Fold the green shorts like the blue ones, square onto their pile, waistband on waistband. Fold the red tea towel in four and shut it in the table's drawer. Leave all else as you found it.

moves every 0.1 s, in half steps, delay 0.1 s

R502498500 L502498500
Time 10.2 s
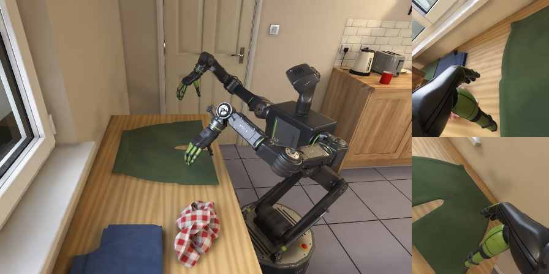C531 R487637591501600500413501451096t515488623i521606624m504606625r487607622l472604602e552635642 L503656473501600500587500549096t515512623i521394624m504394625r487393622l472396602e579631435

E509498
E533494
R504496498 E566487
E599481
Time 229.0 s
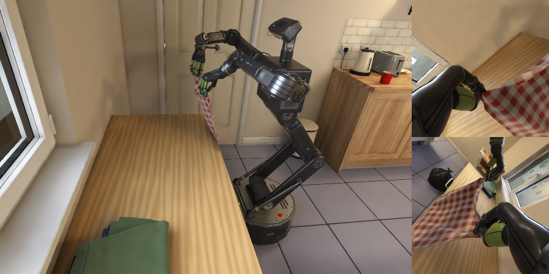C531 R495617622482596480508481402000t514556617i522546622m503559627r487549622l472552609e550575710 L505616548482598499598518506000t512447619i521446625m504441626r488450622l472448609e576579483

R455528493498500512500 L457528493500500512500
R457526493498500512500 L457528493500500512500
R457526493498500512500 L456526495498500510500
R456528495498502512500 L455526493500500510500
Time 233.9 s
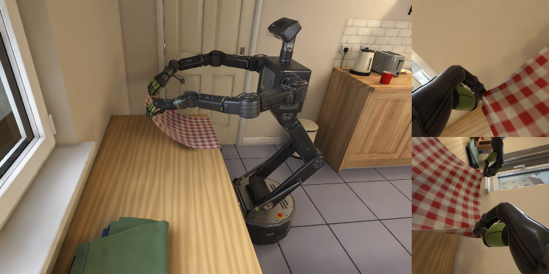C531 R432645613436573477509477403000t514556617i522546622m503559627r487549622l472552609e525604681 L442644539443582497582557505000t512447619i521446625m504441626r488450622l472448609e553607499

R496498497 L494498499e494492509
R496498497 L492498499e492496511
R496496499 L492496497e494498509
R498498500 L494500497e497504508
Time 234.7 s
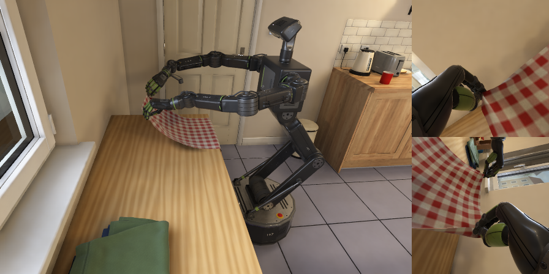C531 R429645612436573477509477403000t514557617i522546622m503559627r487549622l472552609e524605677 L438645539443582497582557504000t512447619i521446625m504441626r488450622l472448609e551606502

hold
hold
hold
hold
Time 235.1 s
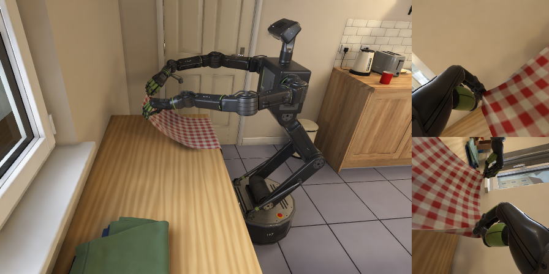C531 R429644613435573477509477403000t514557617i522546622m503559627r487549622l472552609e524606677 L438644539443582497582557505000t512447619i521446625m504441626r488450622l472448609e551606502

hold
hold
hold
hold
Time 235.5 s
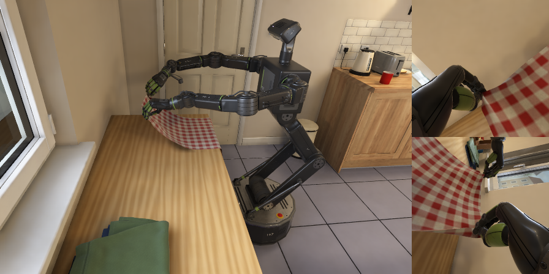C531 R429645613436573477509477403000t514557617i522546622m503559627r487549622l472552609e524606677 L438644538443582497582557505000t512447619i521446625m504441626r488450622l472448609e551606502

hold
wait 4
R502498500 L502498500
R500498500 L498498500
R498496498 L496498499
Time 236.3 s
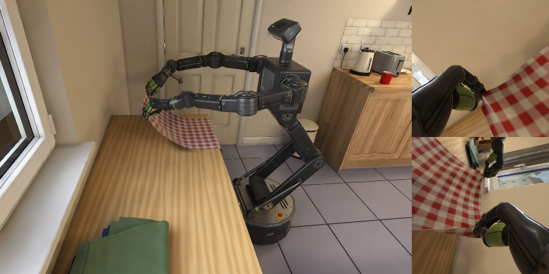C531 R429645613436573477509477403000t514557617i522546622m503559627r487549622l472552609e524606677 L438644538443582497582557505000t512447619i521446625m504441626r488450622l472448609e551606502

R498496498 L496498499
R498496498 L496498499
R498498500 L494496499
R500498500 L496496499
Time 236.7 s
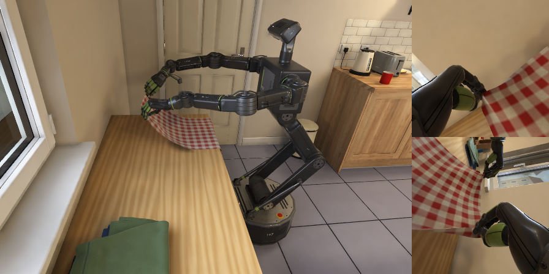C531 R427645612436573477509477403000t514557617i522546622m503559627r487549622l472552609e523606675 L436644538443582497582557505000t512447619i521446625m504441626r488450622l472448609e550606504

R500496500 L498498500
hold
hold
hold
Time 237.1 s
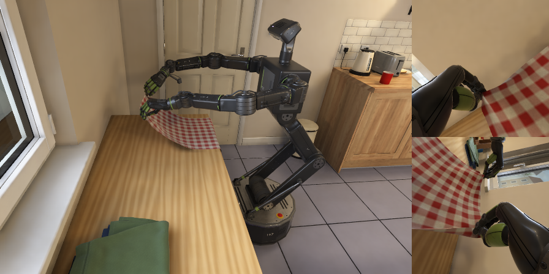C531 R427644612436573477509477403000t514557617i522546622m503559627r487549622l472552609e523606674 L435645538443582497582557504000t512447619i521446625m504441626r488450622l472448609e550606504

hold
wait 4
R502498498 L500496500
R500498498 L498496500
R498498500 L496496499
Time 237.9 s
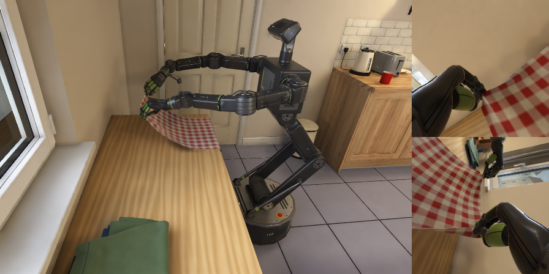C531 R427645612436573477509477403000t514556617i522546622m503559627r487549622l472552609e523606674 L435644538443582497582557505000t512447619i521446625m504441626r488450622l472448609e550606504

R498498500 L494498499
R498498498 L494498499
R498496500 L494498499
R498496500 L494498499
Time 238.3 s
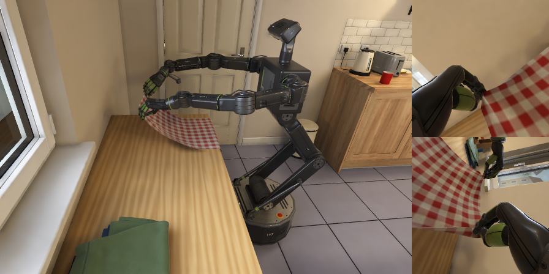C531 R425645612436573477509477403000t514557617i522546622m503559627r487549622l472552609e522607671 L433644538443582497582557504000t512447619i521446625m504441626r488450622l472448609e549606506

R498496500 L494498499
R500498498 L496498499
R500498498 L496496497
hold
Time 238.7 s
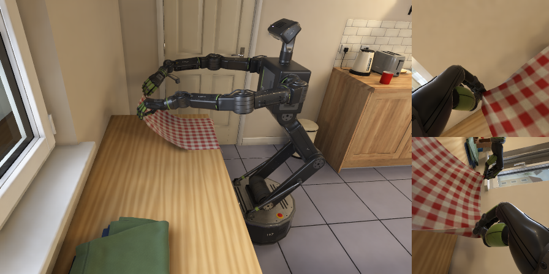C531 R424645612436573477509477403000t514556617i522546622m503559627r487549622l472552609e522607668 L431645538443582497582557505000t512447619i521446625m504441626r488450622l472448609e548606508

R504496501
hold
hold
hold
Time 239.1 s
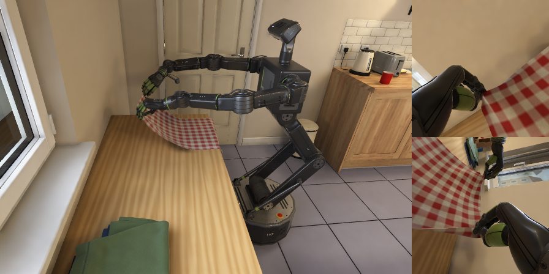C531 R424644612436573477509477403000t514557617i522546622m503559627r487549622l472552609e522607668 L431644537443582497582557505000t512447619i521446625m504441626r488450622l472448609e548606508

hold
hold
R506498501
hold
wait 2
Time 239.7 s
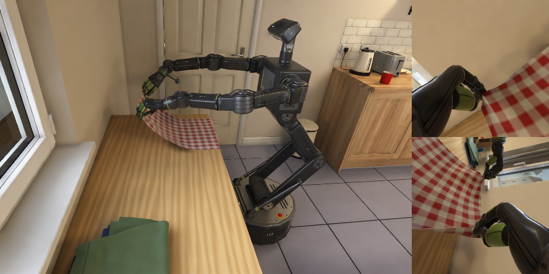C531 R424645612435573477509477403000t514557617i522546622m503559627r487549622l472552609e522607669 L431644537443582497582557505000t512447619i521446625m504441626r488450622l472448609e548606508

hold
R514492500500500498500 L514494502
R526486502501500494500 L526490504500500498500
R538480506503500492500 L540482504501500494500
R545478507504498490500 L550478506501500492500
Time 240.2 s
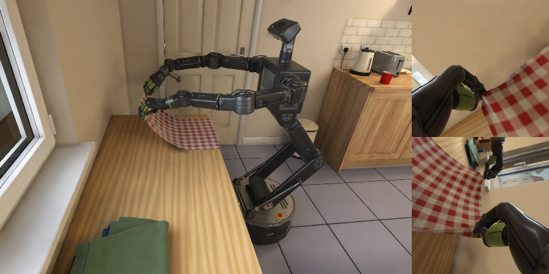C531 R428643613438575478508478403000t514557617i522546622m503559627r487549622l472552609e523604675 L436643538445583497583555505000t512447619i521446625m504441626r488450622l472448609e550604504

R547478508502498488500 L554480507499500494500e518470475
R548480506502498488500 L551482508499500494500e518474477
R548482506502498488500 L549482508501500492500e518478479
R545480507502498490500 L550482506501500492500
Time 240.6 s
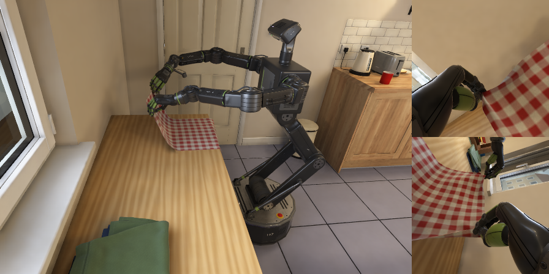C531 R439638614445581478507479403000t514557617i522546622m503559627r487549622l472552609e527597684 L447638540449586497586552505000t512447619i521446625m504441626r488450622l472448609e555599497

R549490508504498488500 L554492505499500492500
R552486506502498490500 L554488507499500494500
R551492508502498490500 L553490509501500492500
R549492508502498490500 L553492509501500492500
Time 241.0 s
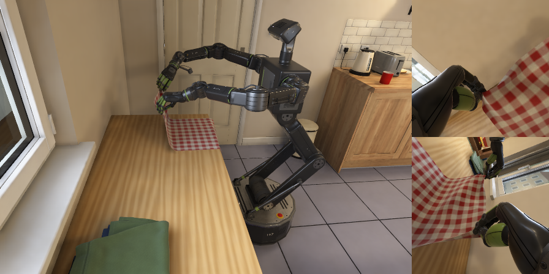C531 R450637616452585479507480402000t514557617i522546622m503559627r487549622l472552609e531593691 L459637542454589497588547505000t512447619i521446625m504441626r488450622l472448609e559596492

R548490506502498490500 L554492507501500494500e519486483
R549492508504498490500 L554492507501500494500e519482485
R549492508504498490500 L552494506499500492500
R550494506502498490500 L552496506499500492500
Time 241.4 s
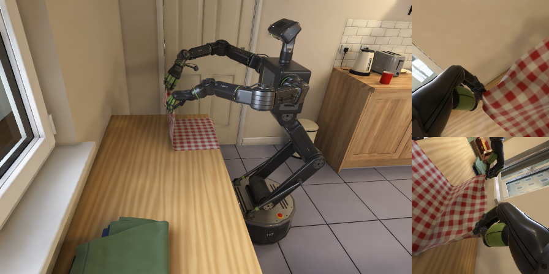C531 R460636618458589480507482402000t514557617i522546622m503559627r487549622l472552609e535589697 L470636543458591498591542505000t512447619i521446625m504441626r488450622l472448609e564593488

R549502508502498490500 L552500506501500494500
R549510508502498490500 L552508506501500494500
R548510506502498490500 L552512506499500492500
R549512508504498490500 L551512508499500492500
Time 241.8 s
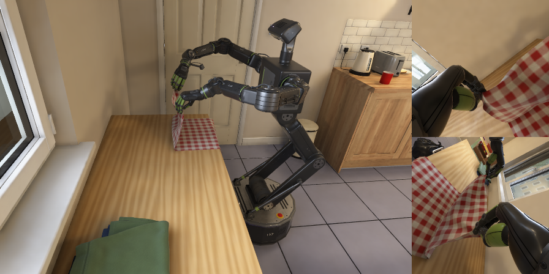C531 R471638620465592481507482402000t514557617i522546622m503559627r487549622l472552609e539587702 L482638545463593498593537505000t512447619i521446625m504441626r488450622l472448609e568593485

R549512508504496490500 L551512508501500492500e514498488
R549510508501496492500 L552514506501500492500e514494490
R550512506501498492500 L550512506501500494500
R547514508502498490500 L551514508499500494500
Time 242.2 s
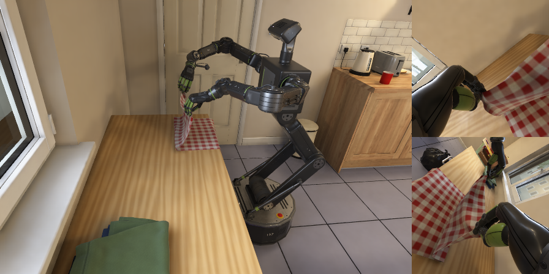C531 R482641621471594482508483402000t514557617i522546622m503559627r487549622l472552609e543587707 L493641547467595499594533505000t512447619i521446625m504441626r488450622l472448609e571593483

R545520507502498490500 L548520506499500494500
R543526507501498492500 L544528505
R542528505501498492500 L544530505501500496500
R541530507501500492500e511500510 L546530505501500494500
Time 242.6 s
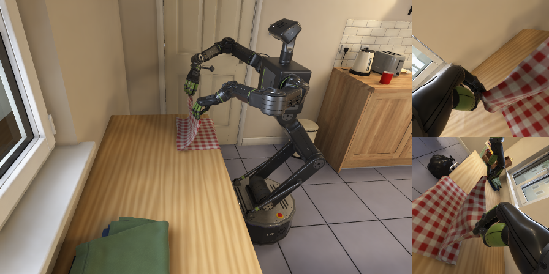C531 R491647623478596482508484402000t514557617i522546622m503559627r487549622l472552609e546588710 L503647548471596498595529505000t512447619i521446625m504441626r488450622l472448609e573596481

R541530507501500492500e511500510 L544528505
R541528507501498494500t506519487 L544528505501500496500
R539532506503498494500 L541532507501500496500e500512500
R538534506 L538536506e498512500
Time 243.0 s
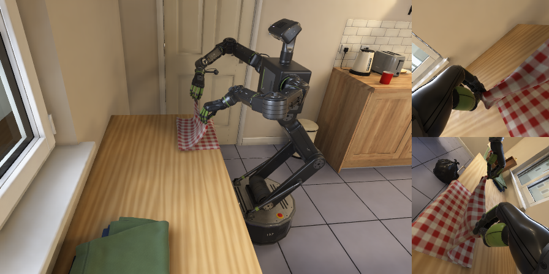C531 R500654625483597484508485401000t514557617i522546622m503559627r487549622l472552609e548589713 L512654549474596499596526506000t512447619i521446625m504441626r488450622l472448609e574599480

R536538506500500498500 L536538506
R534540503e506526511 L534540503
R532542505e508534513 L532542503
R530542505 L532542505
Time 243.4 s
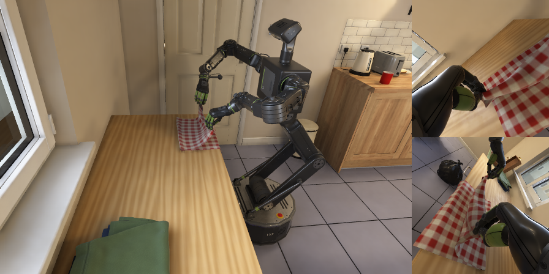C531 R507663626484597484508485401000t514557617i522546622m503559627r487549622l472552609e550594715 L519663550474597499596526506000t512447619i521446625m504441626r488450622l472448609e574604480

R530542505 L530542505
R530542505 L530542505
R528544502e505530507 L528544502
R526542502e503530505 L526542502
